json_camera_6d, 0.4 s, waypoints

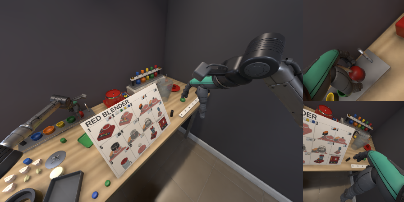R 154 12 379, -1 78 62, -26 -60 76, 96, tips 15 -12 123, 23 106 124, 6 106 125, -10 40 66, -21 39 60. L -517 87 725, 0 78 63, 54 53 -66, 55, tips 14 -11 125, 24 -81 125, 6 -82 126, -10 -42 60, -22 -40 55. Base. Head 0 36. Camera 575, 0 -78 -63
{"right": {"position": [0.154, 0.012, 0.379], "rotation": [-0.967, 0.154, -0.205, -0.256, -0.602, 0.756], "gripper": 0.096, "thumb": [0.015, -0.012, 0.123], "index": [0.023, 0.106, 0.124], "middle": [0.006, 0.106, 0.125], "ring": [-0.010, 0.040, 0.066], "little": [-0.021, 0.039, 0.060]}, "left": {"position": [-0.517, 0.087, 0.725], "rotation": [0.844, -0.341, 0.415, 0.537, 0.531, -0.656], "gripper": 0.055, "thumb": [0.014, -0.011, 0.125], "index": [0.024, -0.081, 0.125], "middle": [0.006, -0.082, 0.126], "ring": [-0.010, -0.042, 0.060], "little": [-0.022, -0.040, 0.055]}, "base": [0.000, 0.000, 0.000], "head": [0.000, 0.629]}

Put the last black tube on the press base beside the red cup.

{"right": {"position": [0.154, 0.012, 0.378], "rotation": [-0.966, 0.158, -0.203, -0.257, -0.603, 0.755], "gripper": 0.096, "thumb": [0.015, -0.012, 0.123], "index": [0.023, 0.106, 0.124], "middle": [0.006, 0.106, 0.125], "ring": [-0.010, 0.040, 0.066], "little": [-0.021, 0.039, 0.060]}, "left": {"position": [-0.517, 0.079, 0.719], "rotation": [0.844, -0.341, 0.415, 0.537, 0.531, -0.656], "gripper": 0.056, "thumb": [0.015, -0.012, 0.124], "index": [0.024, -0.082, 0.125], "middle": [0.006, -0.083, 0.126], "ring": [-0.010, -0.040, 0.065], "little": [-0.022, -0.039, 0.058]}, "base": [0.000, 0.000, 0.000], "head": [-0.003, 0.626]}
